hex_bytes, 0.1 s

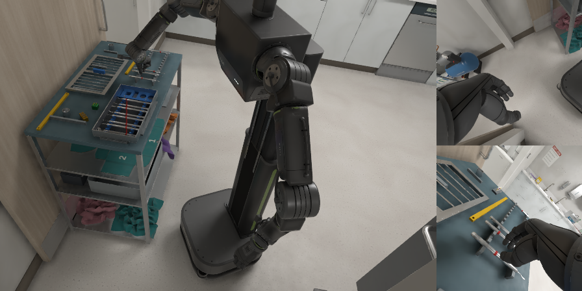R -289 889 1342, 1 100 5, 10 -5 99, 12, tips 13 27 104, 20 52 105, 5 52 105, -8 34 55, -18 33 50. L 227 1091 486, 24 97 10, 90 -26 36, 30, tips 13 -18 105, 18 -61 105, 3 -60 105, -10 -61 102, -23 -62 92. Base. Camera 1807, 8 72 69, 99 -11 0

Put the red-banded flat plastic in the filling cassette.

802804814800800800DAB800800800800800800800800800800800800800800800800800800800800800A12800800800800800800800800800800800800800800800800800800
